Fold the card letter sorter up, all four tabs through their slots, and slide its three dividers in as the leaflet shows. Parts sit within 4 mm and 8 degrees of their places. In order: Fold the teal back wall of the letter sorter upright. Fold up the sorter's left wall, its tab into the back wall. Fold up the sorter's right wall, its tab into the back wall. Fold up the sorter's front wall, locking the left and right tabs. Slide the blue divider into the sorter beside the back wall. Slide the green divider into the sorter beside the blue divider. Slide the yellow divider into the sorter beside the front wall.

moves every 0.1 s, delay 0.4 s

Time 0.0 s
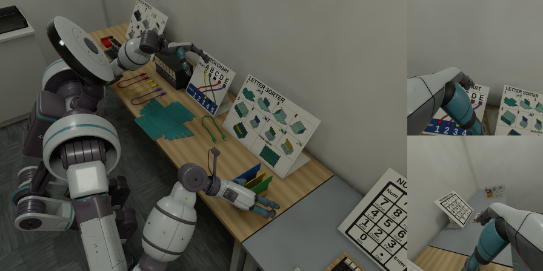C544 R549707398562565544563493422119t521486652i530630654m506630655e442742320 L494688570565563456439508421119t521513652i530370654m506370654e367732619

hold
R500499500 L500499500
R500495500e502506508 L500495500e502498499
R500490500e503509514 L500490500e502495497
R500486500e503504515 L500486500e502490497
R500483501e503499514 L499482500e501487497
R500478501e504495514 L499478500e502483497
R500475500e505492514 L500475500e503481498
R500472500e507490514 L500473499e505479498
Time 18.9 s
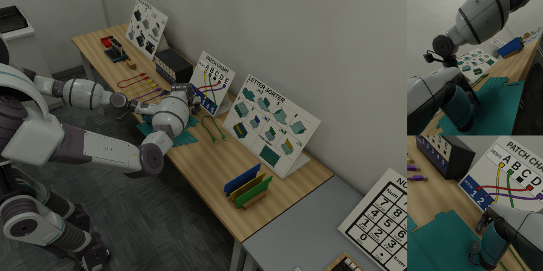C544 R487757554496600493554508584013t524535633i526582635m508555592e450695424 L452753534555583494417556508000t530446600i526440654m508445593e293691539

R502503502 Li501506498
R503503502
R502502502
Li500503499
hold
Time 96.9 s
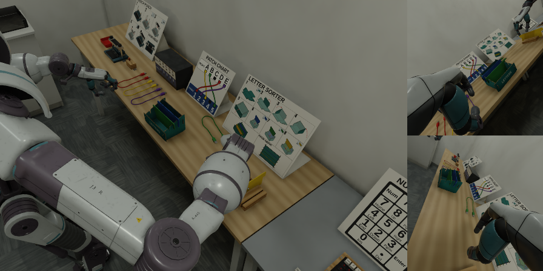C544 R532723449511599511489490599024t521527653i522588655m509554593e484646320 L384717554530595508408531476016t524468633i525416635m509446593e235672511

R522502478499490500500
R512501488
R504501496
hold
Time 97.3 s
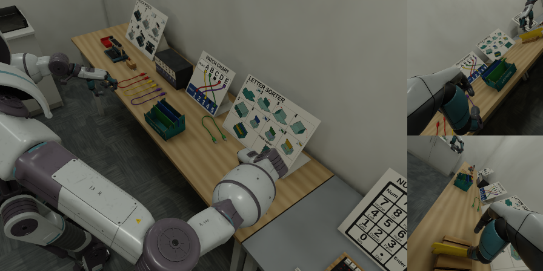C544 R545724434509599513467490594024t521527653i522588655m509554593e485646320 L384717554530595508408531476016t524468633i525416635m509446593e235672511

R500500500499500500500
hold
hold
hold
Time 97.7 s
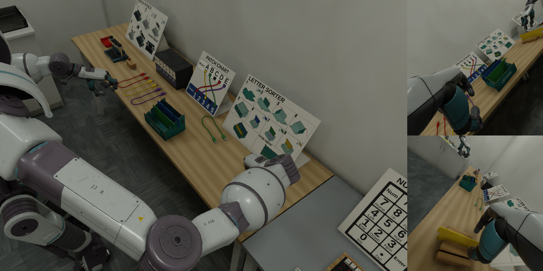C544 R551724428508599513459491591024t521527653i522588655m509554593e486647323 L384717554530595508408531476016t524468633i525416635m509446593e235672511

hold
R495512506t500504500i500496500
R491523510t500505500i500495500
R492527509t500505500i501494500
R497521504t500504500i501494500
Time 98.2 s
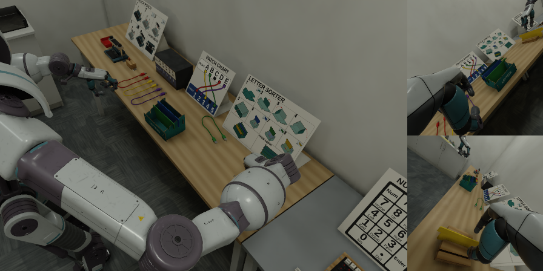C544 R551724428508599513459491591024t521527653i522588655m509554593e486647323 L384717554530595508408531476016t524468633i525416635m509446593e235672511

R499513501t500504500i501495500
Rt500504500i501495500
Rt499504500i500495500
Rt500504500i500495500
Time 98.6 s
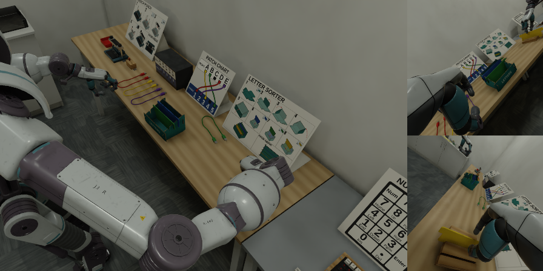C544 R549733431507599513459492591016t522532653i523583655m509554593e485651325 L384717554530595508408531476016t524468633i525416635m509446593e235672511

Rt500504500i500495500
Rt500504500i501495500
Rt500504500i501494500
Rt500504500i501494500
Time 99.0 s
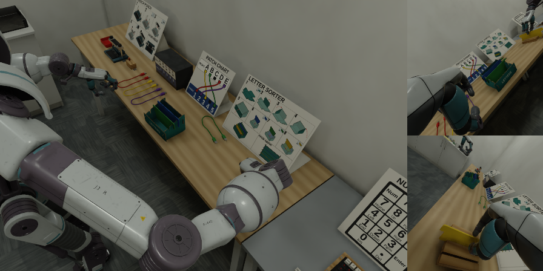C544 R549735431508599513459491591008t521537653i524576655m509554593e485652326 L384717554530595508408531476016t524468633i525416635m509446593e235672511

Rt500504500i501494500
Rt499504500i500496500
Rt500505500
Rt500501499i500497499
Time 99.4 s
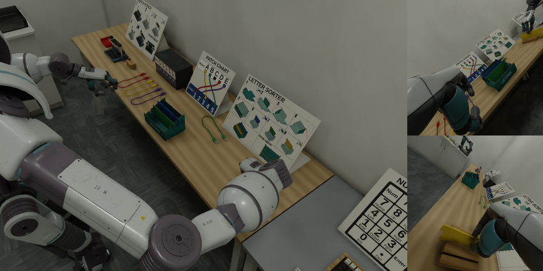C544 R549735431508599513459492591000t522542653i524570655m509554593e485652326 L384717554530595508408531476016t524468633i525416635m509446593e235672511

Rt501506498i501493498m500500498
Rt501510496i502489496m500499496
Rt501513496i502490496
Rt501513496i502489496m500500496
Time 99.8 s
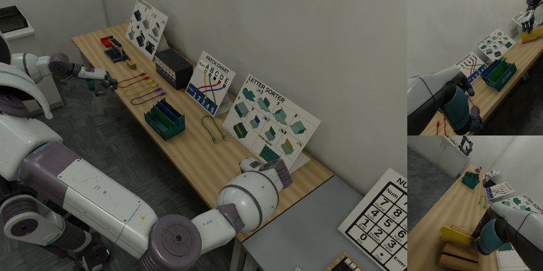C544 R549735431508599513459492591000t521545654i525565655m509554593e485652326 L384717554530595508408531476016t524468633i525416635m509446593e235672511

Rm500500496
Ri502488496m500500496
R500498500m500500496
R500489500
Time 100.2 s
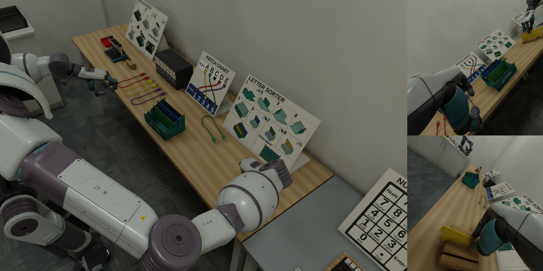C544 R549735431508599513459491591000t521546653i525564655m509554589e485652326 L384717554530595508408531476016t524468633i525416635m509446593e235672511

R500477500m500500496
R501464500e503481490
R499455501500501500500e503477489
R494453506500503500500t502511497m500502498e501478487
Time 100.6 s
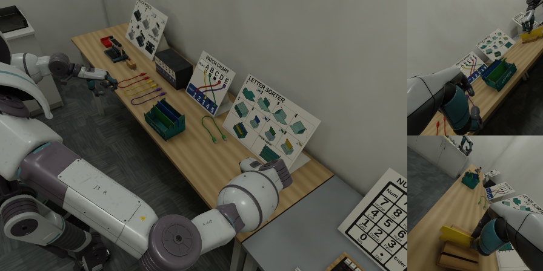C544 R548735431507599513459491591000t521546653i526564655m509554583e485652326 L384717554530595508408531476016t524468633i525416635m509446593e235672511

R486458514500506500500
R474474524499510501500
R467485532500514500500
R462496536501516500500
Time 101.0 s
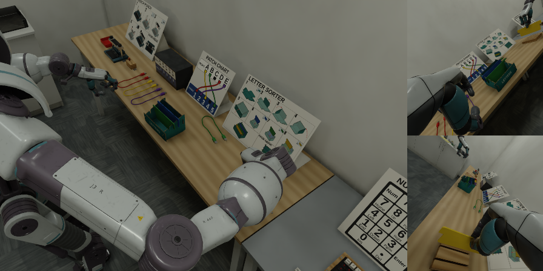C544 R548721432508599513460492591000t521546653i526564655m509554580e486645322 L384717554530595508408531476016t524468633i525416635m509446593e235672511

R461499537501516500500
R461500537501516500500
R462500537501516500500e504505511
R462501537500516500500
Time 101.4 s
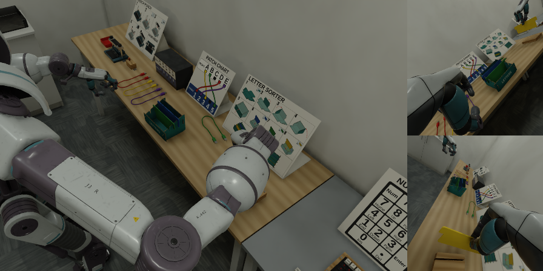C544 R539708441510599510474493596000t521546653i526564655m509556579e486640318 L384717554530595508408531476016t524468633i525416635m509446593e235672511

R461500537500516500500
R461501537500516500500
R462500537500517499500
R462499538500517499500
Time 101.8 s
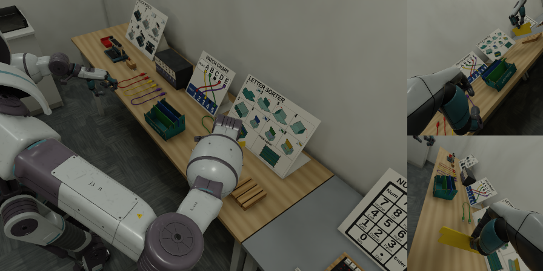C544 R522708457512599508498492600000t521546653i526564655m509556579e486641320 L384717554530595508408531476016t524468633i525416635m509446593e235672511

R462500538500516499500
R462500538500516499500
R462501537500517500500e495536552
R461501537499517500500e493533557
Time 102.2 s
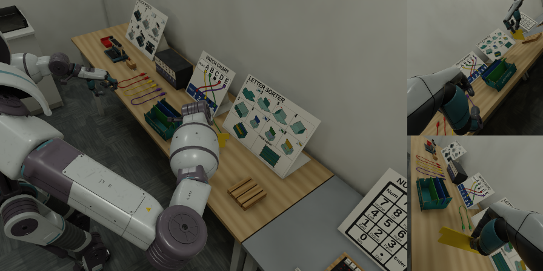C544 R504708475514599504525492596000t521546653i526564655m509556579e488651331 L384717554530595508408531476016t524468633i525416635m509446593e235672511

R462501537499516499500e489532562
R461500538499516499500e485530564
R461502537499516499500e482528567
R461501538499516499500e478524568
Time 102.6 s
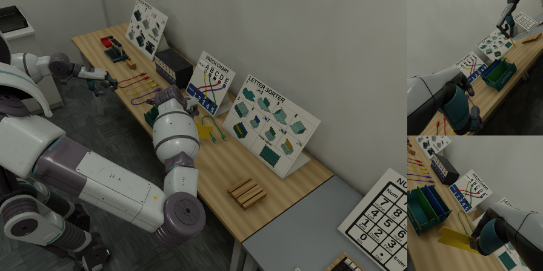C544 R488708491514599502549492587000t521546653i526564655m509556579e486667351 L384717554530595508408531476016t524468633i525416635m509446593e235672511

R461501537498516499500e474521568
R462500537498517499500e471516568
R461503537498516499500e469513566
R462506536499515499500t503512496e467511561
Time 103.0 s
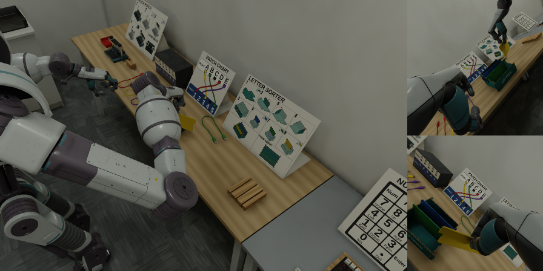C544 R471708508514599499568491573000t521546653i526564655m509556579e481680378 L384717554530595508408531476016t524468633i525416635m509446593e235672511

R466510532499514499500e466509552
R479517520499509500500e476508529
R492522507
R499518500
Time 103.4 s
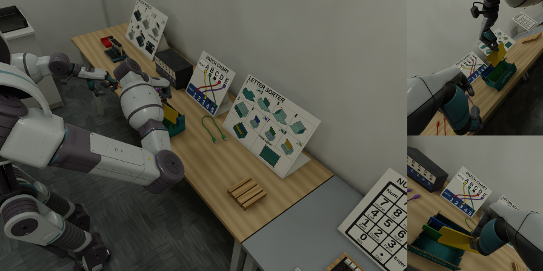C544 R455708524513599495584492554000t522546653i526564655m509556579e469687406 L384717554530595508408531476016t524468633i525416635m509446593e235672511

R501506499500500500500
hold
hold
hold
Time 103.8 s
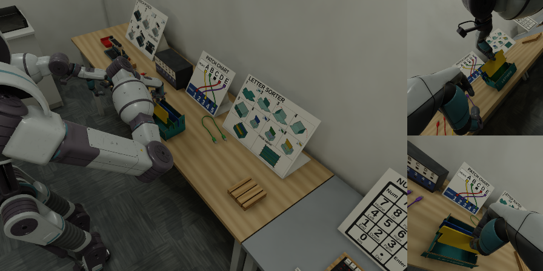C544 R447715531512599492589492545000t522547653i526564655m509556579e458691419 L384717554530595508408531476016t524468633i525416635m509446593e235672511

hold
R501506499502501497500
R502514500503503495500
R501523500502502496500
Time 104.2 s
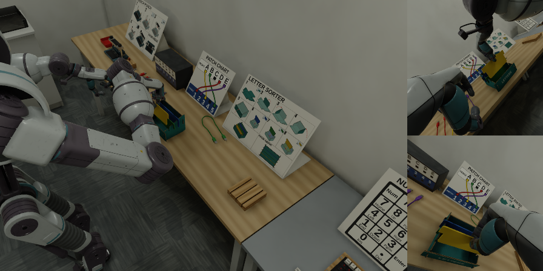C544 R447716531512599492589492544000t522547653i526564655m509556579e458692419 L384717554530595508408531476016t524468633i525416635m509446593e235672511

R500527501e496506494
R500527500e496505494
R501521499e496504495
R500511499e498503497
